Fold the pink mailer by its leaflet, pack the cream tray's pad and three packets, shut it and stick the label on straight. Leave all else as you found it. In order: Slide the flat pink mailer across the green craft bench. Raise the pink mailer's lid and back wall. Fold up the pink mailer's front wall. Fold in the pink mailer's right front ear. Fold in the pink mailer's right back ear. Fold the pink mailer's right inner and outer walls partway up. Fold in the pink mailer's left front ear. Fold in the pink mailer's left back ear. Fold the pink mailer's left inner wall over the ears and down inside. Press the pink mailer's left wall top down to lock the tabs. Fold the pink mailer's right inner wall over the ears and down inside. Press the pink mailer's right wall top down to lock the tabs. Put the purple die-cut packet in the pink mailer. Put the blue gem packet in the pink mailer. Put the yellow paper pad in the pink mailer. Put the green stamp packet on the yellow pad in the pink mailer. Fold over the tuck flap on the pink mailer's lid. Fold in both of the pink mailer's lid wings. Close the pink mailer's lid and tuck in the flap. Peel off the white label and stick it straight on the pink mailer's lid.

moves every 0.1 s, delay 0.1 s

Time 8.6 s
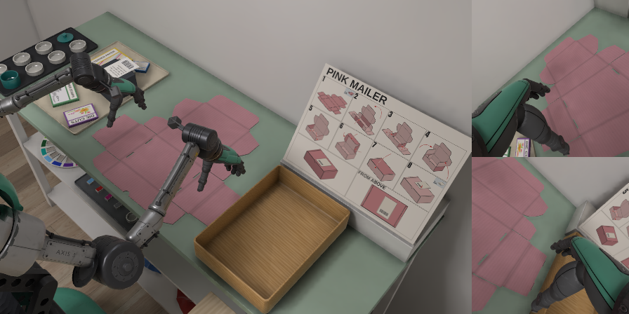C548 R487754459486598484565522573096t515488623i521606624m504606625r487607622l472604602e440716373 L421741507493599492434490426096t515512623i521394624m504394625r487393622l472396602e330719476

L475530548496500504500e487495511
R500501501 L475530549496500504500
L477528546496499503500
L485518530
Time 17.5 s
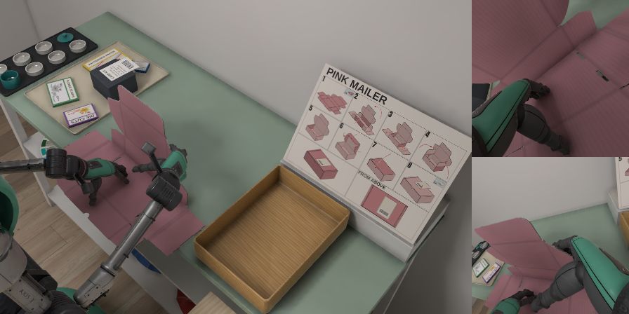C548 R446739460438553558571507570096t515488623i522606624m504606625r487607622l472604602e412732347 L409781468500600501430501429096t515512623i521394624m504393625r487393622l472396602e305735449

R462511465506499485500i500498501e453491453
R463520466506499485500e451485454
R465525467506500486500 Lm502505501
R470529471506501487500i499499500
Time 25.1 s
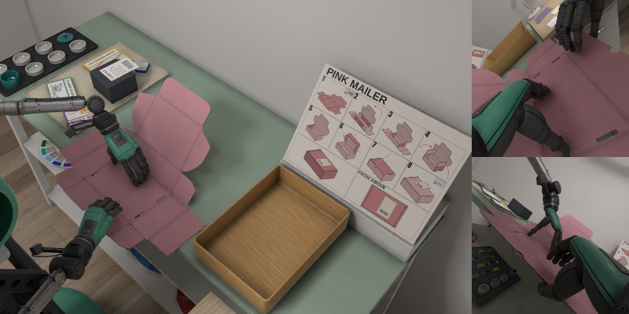C548 R411778444517581557522441577049t515513625i521577625m504577626r488578622l472579609e381725321 L418782486503600499429503571096t515512623i521394624m503392626r487393622l472396602e326715482

R517472520478513508500t500504500e491512526 Lt500501500m498496500
R522479524475514510500t500507500e510521541
R526487527474515512500t500508500e532526554 Lm499497500
R530494527474515513500t500510499e545524562
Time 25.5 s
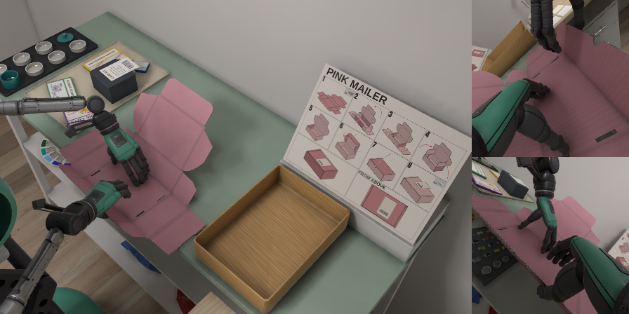C548 R417770450514595530541467585050t514511625i521577625m504577626r488578622l472579609e380729330 L418782486503600499429503571096t515512623i521394624m503392625r487393622l472396602e326715482

R530500526479515511500t501510499e546516560 Lm500498500
R529505524487514507500t501511499e541506547 Lm501499500
R524510519502511497500t501511499e531499515 Lm502499500
R519513515516507487500t502511499e512497489 Lt500502499
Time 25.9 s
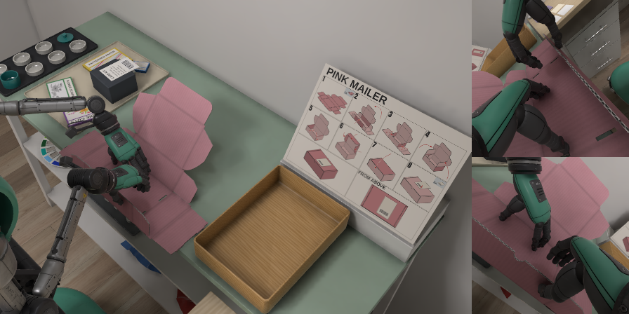C548 R429771460506600507562491578047t514515624i521577625m504577626r488578622l472579609e400736353 L418782487503600499429503570096t515512623i521394624m502391625r487393622l472396602e326715482

R512516509521503483500 Lm502500501
R506514504518499486500 Lm502501501
R497502492505495496500t501511499 Lm503501501
R490491479493491505500t502508500i500503500m500504500r500503500l500503500 Lm504502502
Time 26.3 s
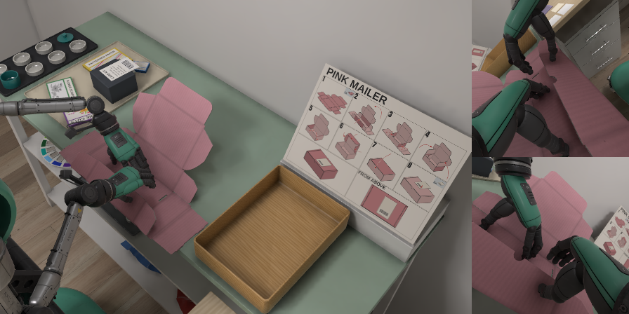C548 R430772460521594526559466574043t515519624i521577625m504577626r488578622l472579609e398735345 L418782486503600500429502570096t514513622i521394624m502390624r487393622l472396602e326715482

R488483464491486507500t501496501i500509500m500509500r500509500l500509500 Lm504504502
R488483450493483504500t500485501i500514500m500514499r500514500l500513499 Lt500499500m503504502
R497486440496482502500t500476501i500516500m500517500r500516500l500514496 Lm502505502
R507486438497483502500t500479501i500518500m500518500r500518500l500513495 Lt498497501m501505502
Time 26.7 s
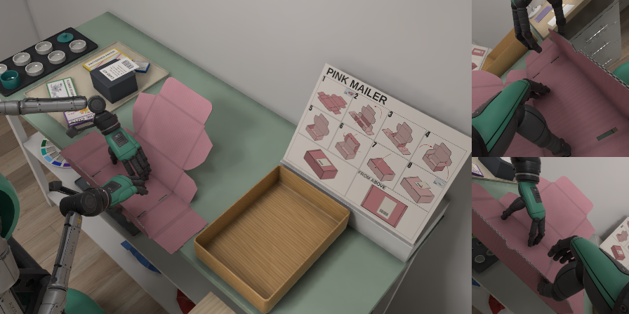C548 R426766446512597520546477586060t516512625i521588625m504587625r488588622l472591609e406729332 L419782487503600499429503570096t517513622i521394624m505391624r487393622l472396602e326715482

R515487438496484502500t499481498m500516500r500516500l500512494 Lt498496501m502506502
R517490441495485502500t499488497 Lt499495501
R512501446493487503500t499493498i500503499 Lm502507502
R507513451491489503500t500497499i500503499 Lt499494501
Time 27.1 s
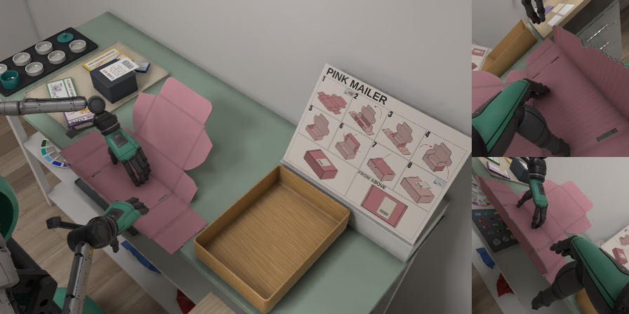C548 R431761420506598517527482595096t515490624i521603625m504606625r488606622l473602604e425703308 L419782487503600499429503570096t516512622i521394624m504391625r487393622l472396602e326715482

R502528455488492504500 Lt498494502m502508503
R499535460487494503500e519472503 Lt498495501
R499525475490497502500e512487504 Lt498496501m502509503
R500510490 Lt499497500
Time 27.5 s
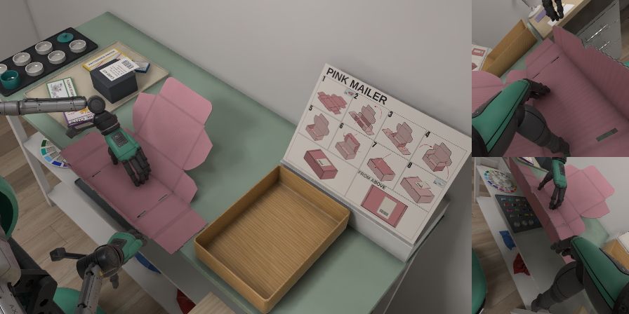C548 R431773402501600501517499599096t515488623i521606624m504606625r488607622l473602604e436682305 L419782487503600499429503570096t515511623i521394624m504391625r487393622l472396602e326715482

Lt499497500m502509502
Lm502510502
R501500501 Lt499496501
hold
Lm501511502
hold
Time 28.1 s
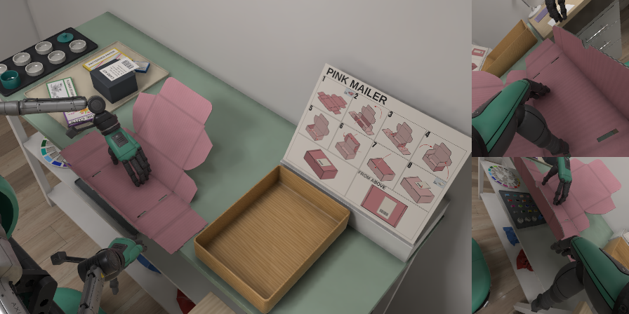C548 R431773401500600500517500599096t515488623i521606624m504606625r488607622l473602604e436682305 L419782486503600499429503570096t515511623i521394624m504392625r487393622l472396602e326715482

hold
Lt500496501
Lm502511502
hold
Lt500497501
Lm502512502
Lt500497500
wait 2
Rl499502499 Lt500496501
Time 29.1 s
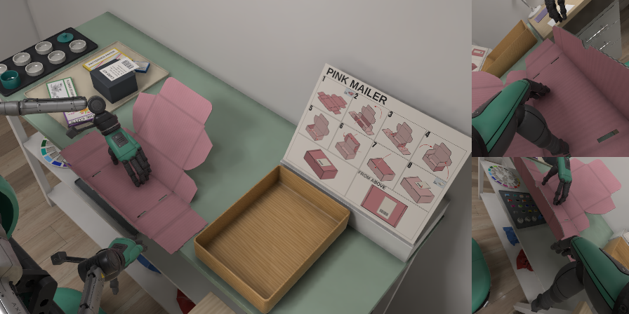C548 R431773401500600500517500599096t515488623i521606624m504606625r488607622l473602603e436682305 L419782486503600499429503570096t515510622i521394624m504393625r487393622l472396602e326715482

hold
Lm502513502
Lt501496501
hold
hold
hold
hold
Lm501513503
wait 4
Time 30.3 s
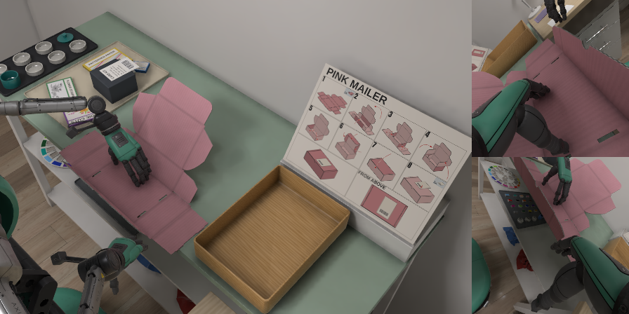C548 R431773401500600500517500599096t515488623i521606624m504606625r488607622l472604602e436682305 L419782486503600499429503570096t515510623i521394624m504393625r487393622l472396602e326715482

hold
Lm502514502
R496504507500506500500
R487510519500517500500e466551498 Lt501497501
R484513532500525500500e454571508
R494508541500528499500e455573523
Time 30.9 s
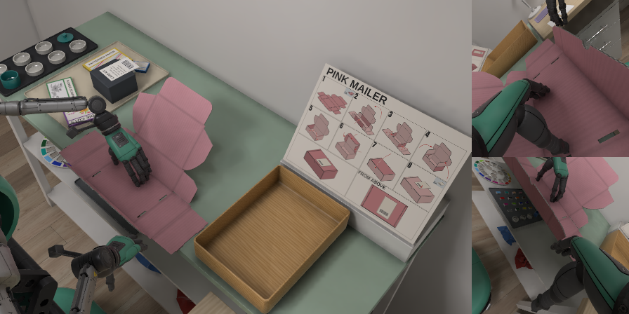C548 R427777408500600500536500593096t515488623i521606624m504606625r488607622l472604602e425699305 L419782486503600499429503570096t515510623i521394624m504394625r487393622l472396602e326715482

R508503546500527499500
R516501547500525499500
R515500548500520500500
R507500548500511500500
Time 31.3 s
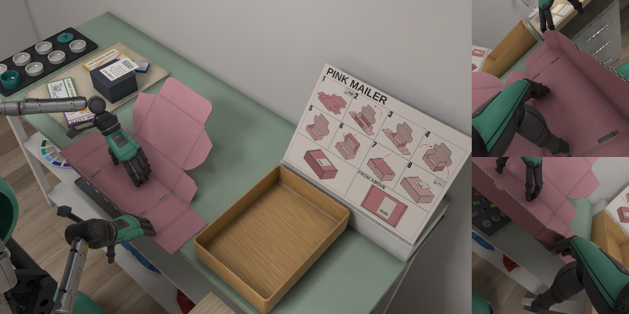C548 R431778426500600500566501575096t515488623i521606624m504606625r488607622l472604602e411723322 L419782486503600499429503570096t515510623i521394624m504394625r487393622l472396602e326715482

R496499546 Lm501513502
R481500540
R469500531
R462500516i501501499
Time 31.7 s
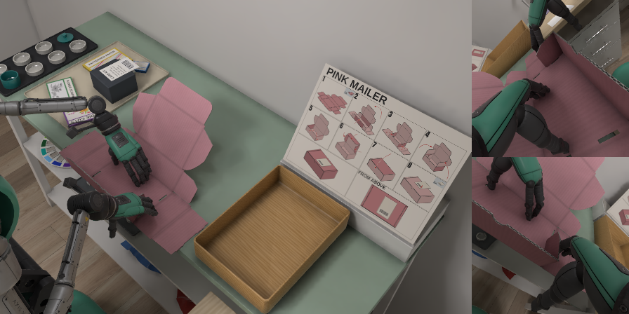C548 R425778442500600500568501573096t515488623i521605624m504606625r488607622l472604602e406732339 L419782486503600499429503570096t515510623i521394624m504394625r487393622l472396602e326715482

R470495506
R497481505498500501500
R523465509496500503500i500503499e518501519
R534455508494500506500
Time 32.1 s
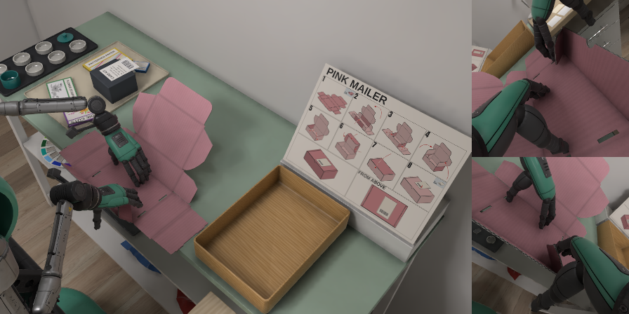C548 R420772445499600498569502573096t515488623i521602625m504606625r488607622l472604602e403733341 L419782486503600499429503570096t515510623i521394624m503394625r487393622l472396602e326715482

R535455504492499507500 Lm502512502
R539463499491498508500i500501500e534493525
R547473495490497508500 Lt501497501
R555484492490496508500
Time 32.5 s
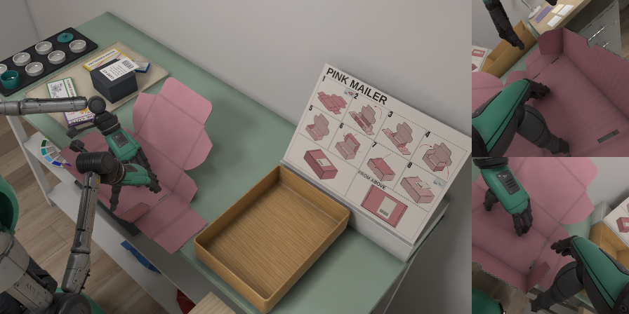C548 R437755444488598485565519573096t515488623i521606624m504606625r488607622l472604602e418731353 L419782486503600499429503570096t515510623i521394624m504394625r487393622l472396602e326715482

R558494494490495508500
R557504500492496506500
R553513508495498504500 Lt501498500
R546523516498499502500
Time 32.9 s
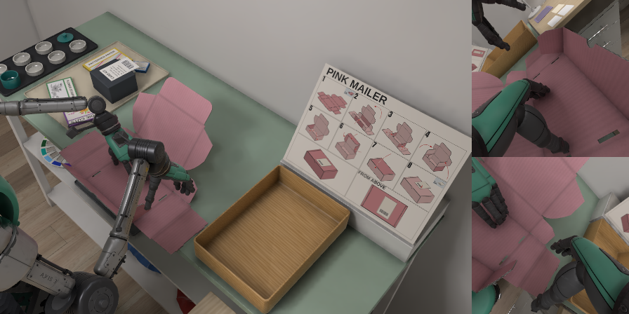C548 R459755444480594474558533574096t515488623i521606624m504606625r488607622l472604602e429726361 L419782486503600499429503570096t515510623i521394624m504394625r487393622l472396602e326715482

R539532522
R528542523500500499500 Lt501497501
R513542521
R491527518
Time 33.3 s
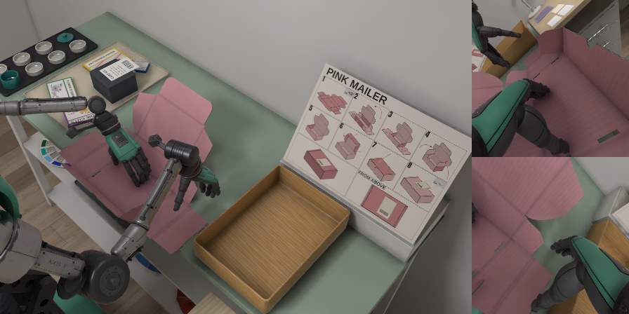C548 R471768451478594472557535574096t515488623i521606624m504606625r488607622l472604602e432723369 L419782486503600499429503570096t516510623i521394624m504394625r487393622l472396602e326715482

R474510511
R465502496501498499500
R465502482500494500500
R466502476500487500500
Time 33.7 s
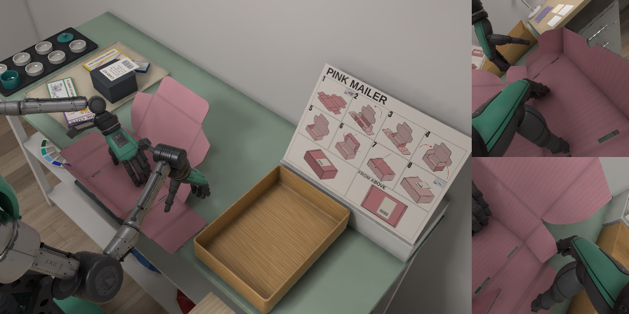C548 R461772453480594473557534575096t515488623i520607624m504606625r488607622l472604602e428726370 L419782486503600499429503571096t516510623i521394624m504394625r487393622l472396602e326715482

R468502480499481500500 Lt501498500
R469502491499476501500 Lm501511502
R470502503499476501500i501499501
R472501517499481501500
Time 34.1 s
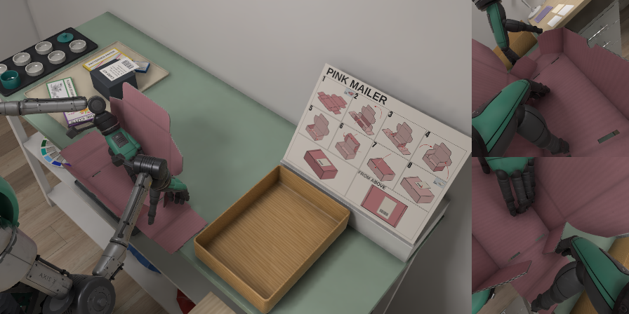C548 R448773446489594468531534589096t515488623i521606624m504606625r488607622l472604602e426728359 L419782486503600499429503570096t515510623i521394624m504394625r487393622l472396602e326715482

R476501527500488501500
R486500533500495500500i501500500
R492495527501498500500i500502499
R493479502503498500500
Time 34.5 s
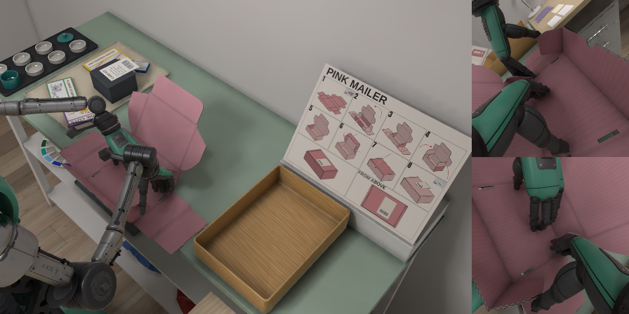C548 R441772457493594467521534592096t515488623i521603625m503605625r488607622l472604602e425728369 L419782486503600499429503571096t515510623i521394624m504394625r487393622l472396602e326715482

R493464477507496499500m501501500
R497458465512493498500
R503463463517491498500t500509502i500499500m500496500r500496500l500497502
R509478458522490499500t500515502i500493500m500490500r500491500l501493504
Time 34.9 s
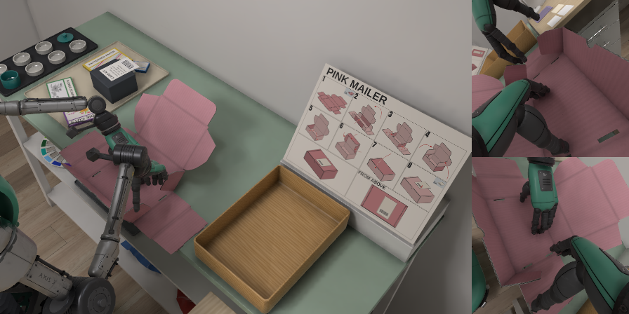C548 R439759448497598479515522596096t515488623i521601626m504606625r488607622l472604602e426728358 L419782486503600499429503571096t516510623i521394624m504394625r487393622l472396602e326715482

R513492453526489499500t500516501i500492500m500488500r500489500l501491505 Lt501498501
R516503450529489499500t500511500i500494499m500488500r500489500l501491504e474473411
R517509453531491499500t500509500i500493499m500488500r500489500l500490504e468470425
R516514461530495500500t500512500i500491500m500488500r500489500l500488502e466476447 Lt500498500
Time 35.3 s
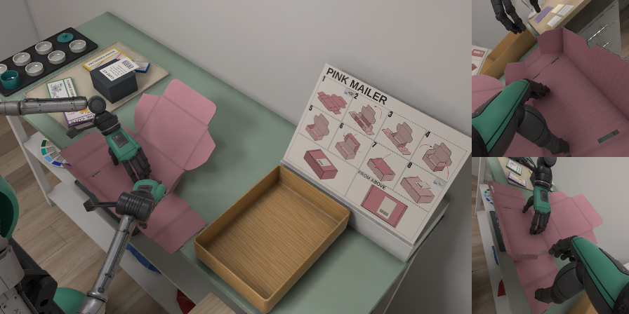C548 R445757429499598522499478598070t515506625i521591626m504590625r488592622l473591609e417718318 L419782486503600499429503571096t515510623i521394624m504394625r487393622l472396602e326715482

R516518469528498500500t500506500i500489500m500488500r500489500l500488501e464490471
R514526476525500500500t500504500i500489500m500495500r500489500e458509496
R512536481523501500500t500502500i500496500m500495500r500495500l499498499
R507548489518501500500i500496500m500496500r500496500l499500500
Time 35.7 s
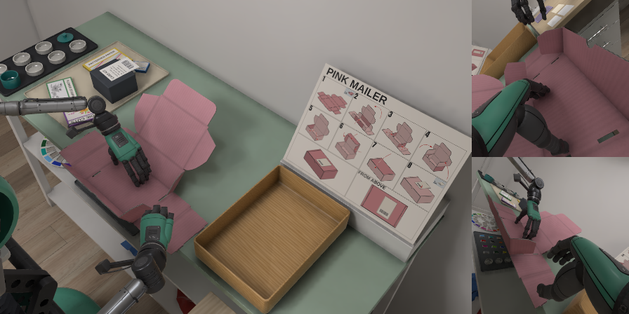C548 R450764420498586552497448585052t515513625i521579626m504580626r488580622l473579610e405717311 L419782486503600499429503570096t515510622i521394624m504394625r487393622l472396602e326715482

R502556496512501500500t500503500
R500542501i500496499m500499499 Lt501498501
R500519501501500500500t500501500i500499500m500500499
Rt500501500m500501500
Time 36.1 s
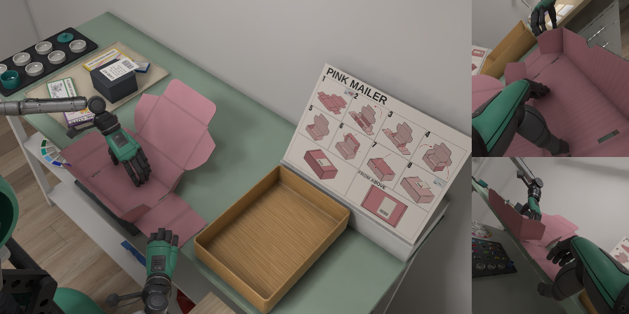C548 R450782419498576565497435576045t515516625i521576625m504577625r488578622l472580610e395727324 L419782486503600499429503570096t515510623i521394624m504394625r487393622l472396602e326715482

R500500500i500501500m500500501
hold
Lm501510502
hold
R500500500
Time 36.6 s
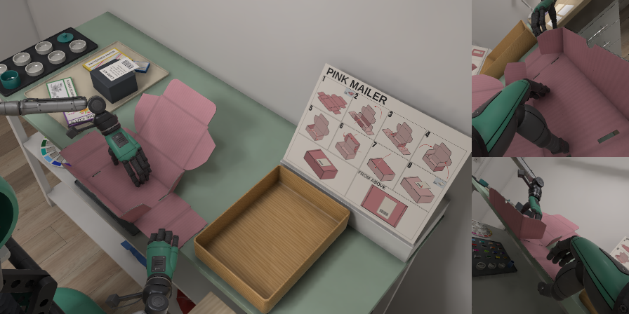C548 R450782419498577564497436577046t515516625i521577625m504577626r488578622l472580610e395727324 L419782486503600499429503570096t515510623i521394624m504394625r487393622l472396602e326715482

hold
hold
R500501501
Lm502510502
R500500501
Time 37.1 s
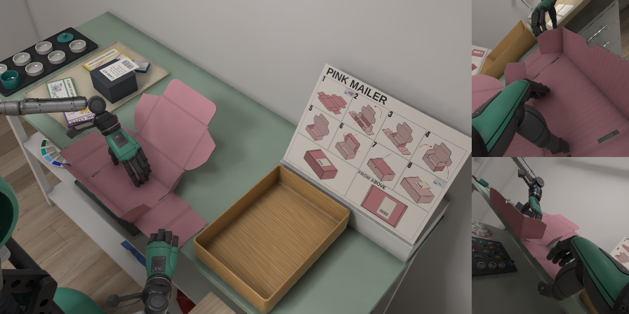C548 R450782419498577564497436577045t515516625i521577625m504577626r488578622l472580610e395727324 L419782486503600499429503570096t516510623i521394624m504394625r487393622l472396602e326715482

hold
hold
hold
hold
Lm501510502
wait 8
R504505511
R507509521
R510508527500501500500
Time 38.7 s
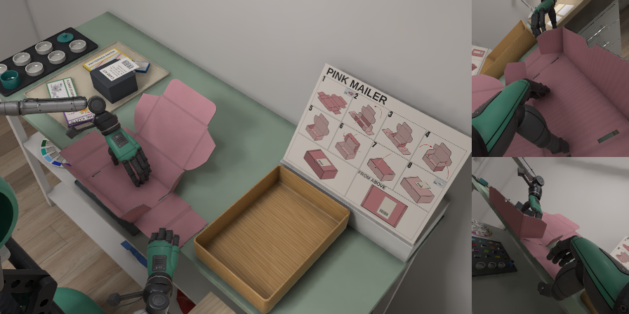C548 R451783421498577564497436577045t515516625i521577625m504577626r488578622l472580610e395728325 L419782486503600499429503570096t515510623i521394624m504394625r487393622l472396602e326715482

R510502524
R508488514e511499500
R506475504499498499500
R506467503498487499500
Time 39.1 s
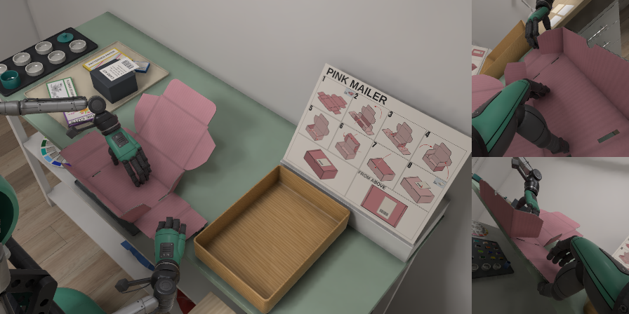C548 R454781429498577564498436577046t516516625i521577625m504577626r488578622l472580610e400730331 L419782486503600499429503570096t516510623i521394624m504394625r487393622l472396602e326715482

R507466508496477500500t499501499
R504462512493478500500
R495458516492486499500
R484455521493498498500t499501500
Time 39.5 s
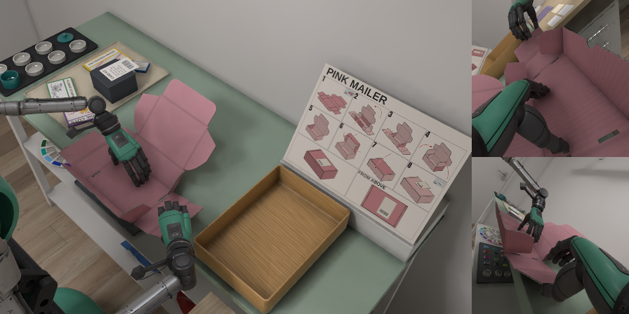C548 R455765432483582555476443578046t515516624i521577625m504577626r488578622l472580610e417723327 L419782486503600499429503570096t516510623i521394624m505394625r487393622l472396602e326715482

R477456526495506499500 Lt500498500m501509502
R470461530497507500500t499502500
R466468534499504500500
R463476537500502500500t501503500
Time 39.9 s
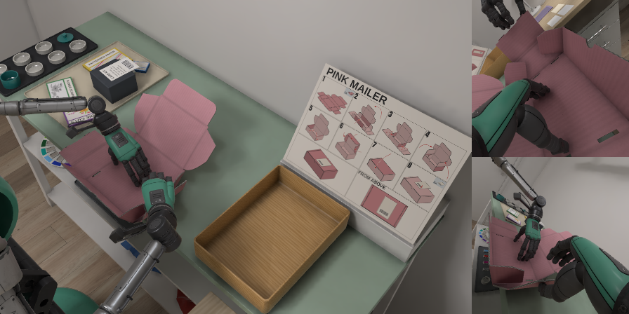C548 R444749444488585551481448583046t514515624i521577625m504577626r488578622l472580610e421720325 L419782486503600499429503570096t515509623i521394624m504393625r487393622l472396602e326715482

R462484538
R463493536
R465500534t501503500
R468507530
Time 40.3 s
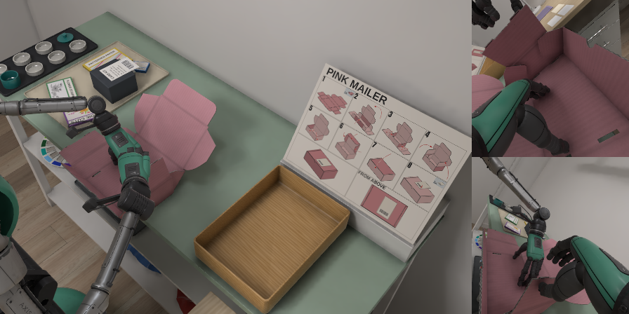C548 R430745456489585551481448583046t514516624i521577625m504577626r488578622l472580610e421723331 L419782486503600499429503570096t516510623i521394624m504393625r487393622l472396602e326715482

R476508523t502503500
R502502499
R530495474t503500500i500503500m500503499r500502500l500502500e512486477
R547497460t502491500i500508500m500508499r500508500l500508500e514479468 Lm501510502
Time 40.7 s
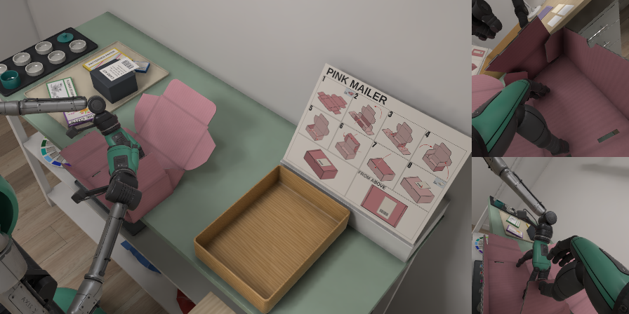C548 R428746459489585551482448583044t515519624i521577625m504577626r488578622l472580610e421725333 L419782486503600499429503570096t516510623i521394624m504393625r487393622l472396602e326715482

R549504459t501495501i500502500m500502500r500502500l501502500e509481471 Lt500498500
R547513461501498500500t501491500i500505500m500505500r500505500l501504499e503487480
R543518464501496500500t501487500i500508500m500508500r500508500l501506499
R536509471499494500500t499490500i500510500m500510500r500510500l500509498
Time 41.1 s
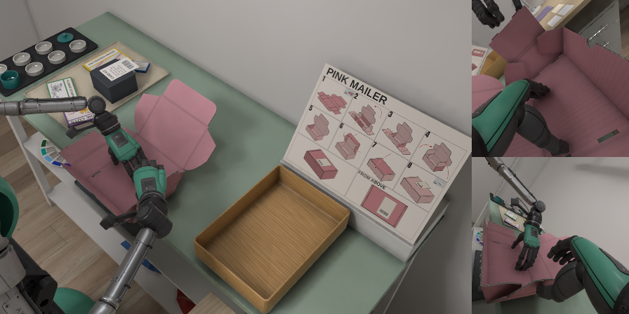C548 R446750443487584552479446582062t516508625i521584625m504585625r488585622l473587609e422720325 L419782486503600499429503570096t515510622i521394624m504393625r487393622l472396602e326715482

R527495480496493499500
R512479498490491496500l500503499
R497472515484489494500l500500501 L495505501
R485477529480487492500 L493484505501499503500
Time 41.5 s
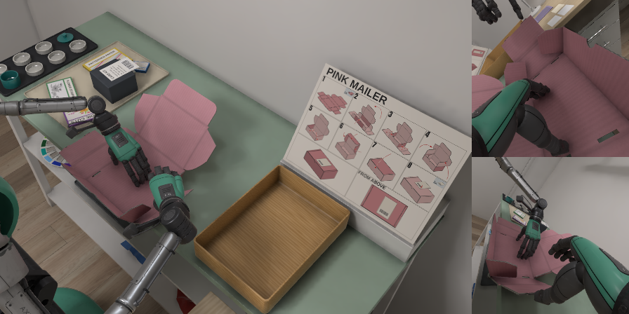C548 R452745439485589543469454583075t515502625i521591625m504591625r488592622l473593608e428716325 L419782486503600499429503570096t515509622i521394624m504393625r487393622l472396602e326715482

R478489537479486491500l499500500 L490459510501497503500t500501501
R473505542481485490500l500501500 L483442515501495501500t500503501m500499500
R471518545485485490500 L473444516501494501500t500504500m499493498
R469526546487484491500 L460454516500492501500t500502500m499492498
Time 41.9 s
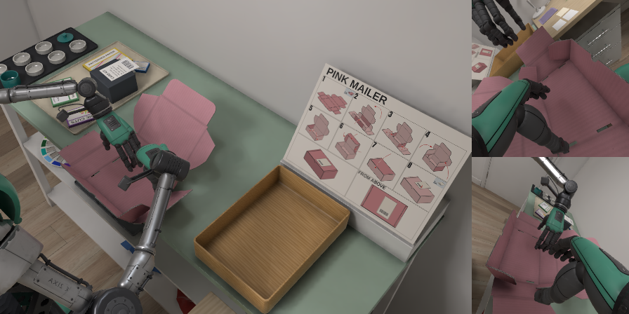C548 R443744453492599514448484584075t515502625i521591625m504592625r488592622l472592608e444712343 L413766490501600500426501567096t515511623i521394624m505401627r487393622l472396602e319712487

R469529546488485492500 L452463516500489501500m499494499
R469532542493486494500 L443478514499485501500
R472536535498488497500 L438489511499483501500
R482541520501493500500 L434498508499481501500
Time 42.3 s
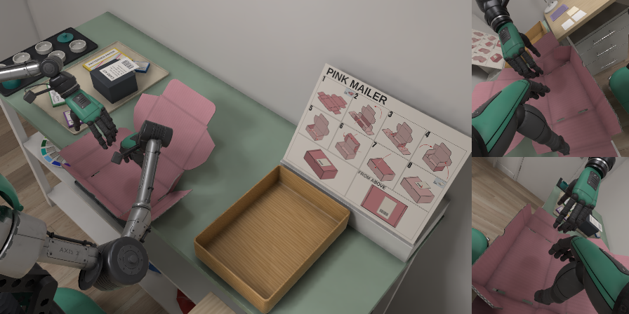C548 R430758472501600498429502571075t515502625i521591625m504592625r488592622l473593608e440715375 L390753497501600500414501551096t515512623i521394624m504394626r487393622l472396602e290705490

R492544508 L433502505500479501500e426458491
R498547500501500500500 L434507499500478501500e431442490
R500546499 L437512492500477501500
R500539499 L444520486500476501500
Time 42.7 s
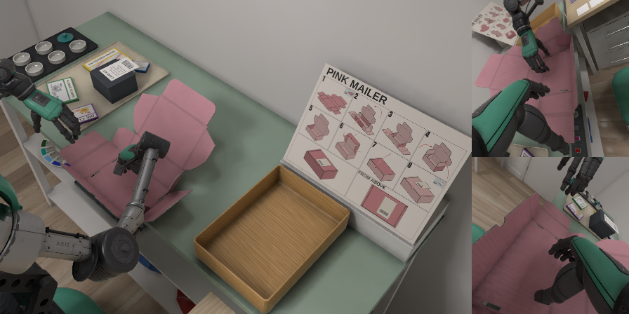C548 R427777474500600499427501569075t515502625i521591625m504592625r488592622l473593608e435718379 L363755497500600500402500522096t515512623i521394624m504393626r487393622l472396602e262683486

R501530499501500500500 L453526483500476501500
R501517500 L469528481500479500500
Rt500501500 L485529481500482500500
L494530483499484500500
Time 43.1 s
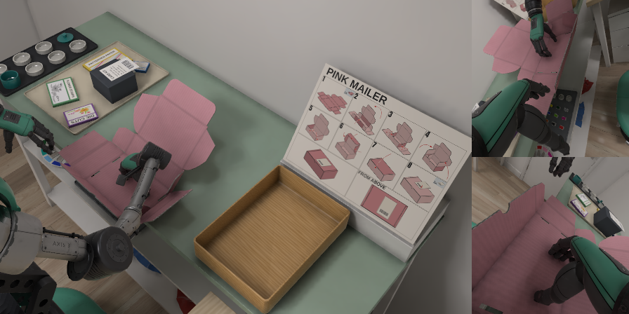C548 R427781475500600501427499569074t515501625i521591625m505590624r488592622l473593608e433719380 L349765490500600501400500495096t515512623i521394624m504393626r487393622l472396602e258667486

Ri500501500m499503501 L498525488500486500500
L499513495
R502515496t499502500
Rt499503500m498504502 L501500502500500500500
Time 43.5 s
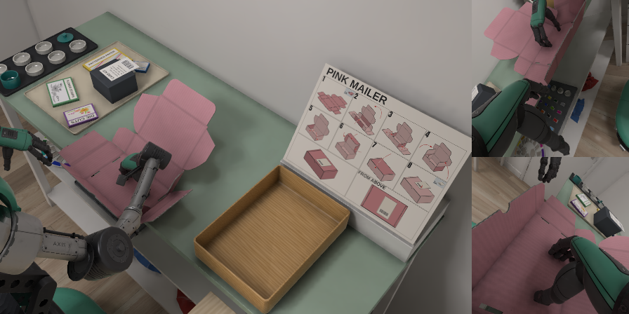C548 R427781475500600501427499568074t516501624i521591625m505590624r488592622l473593608e433719380 L348773485500600500402500480096t515512623i521394624m504393626r487393622l472396602e257674484

Ri500502501 L502500502
Rt499503500m498504502
Rm498505502
Rt499503500
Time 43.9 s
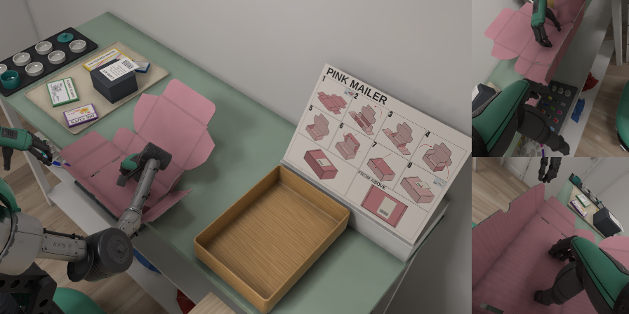C548 R427781475499600502427498568074t515502624i521591626m504591625r488592622l473593608e433719379 L348772485500600500402500480096t515512623i521394624m504393626r487393622l472396602e257674484

Ri500501499 L503501503
L503501504
hold
Ri500501500m498505502
